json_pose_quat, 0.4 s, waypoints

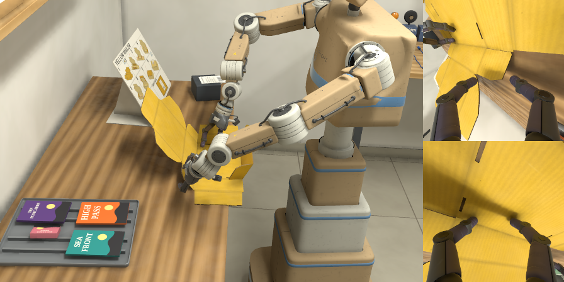R 459 -71 19, 35 15 -92, -39 92 0, 60, tips 0 -38 146, 0 38 146. L 550 164 60, 25 -75 -61, 29 66 -69, 60, tips 0 38 146, 0 -38 146. Base. Camera 597 1700 1048, -7 -87 -49, -100 7 3
{"right": {"position": [0.459, -0.071, 0.019], "rotation": [0.191, -0.194, 0.961, 0.040], "gripper": 0.060, "thumb": [0.000, -0.038, 0.146], "index": [0.000, 0.038, 0.146]}, "left": {"position": [0.550, 0.164, 0.060], "rotation": [0.177, 0.084, 0.894, -0.403], "gripper": 0.060, "thumb": [0.000, 0.038, 0.146], "index": [0.000, -0.038, 0.146]}, "base": [0.000, 0.000, 0.000]}

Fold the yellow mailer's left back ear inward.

{"right": {"position": [0.457, -0.072, 0.009], "rotation": [0.187, -0.199, 0.961, 0.038], "gripper": 0.069, "thumb": [0.000, -0.042, 0.147], "index": [0.000, 0.044, 0.149]}, "left": {"position": [0.512, 0.139, 0.063], "rotation": [0.172, 0.086, 0.894, -0.405], "index": [0.000, -0.039, 0.147]}}
